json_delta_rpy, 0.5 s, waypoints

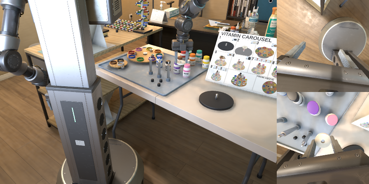R 293 -463 851, 0 0 -100, 15 -99 0, 47. L 95 248 584, 8 -3 -100, -13 -99 2, 110. Base. Camera -934 -457 1373, 84 17 -51, 18 -98 -3

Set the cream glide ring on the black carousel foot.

{"right": {"position": {"x": -142.2, "y": -138.7, "z": -44.3}, "rotation": {"roll": 0.0, "pitch": 0.1, "yaw": -16.7}, "grip": 0.38}, "left": {"position": {"x": -0.1, "y": 0.2, "z": 0.0}}}
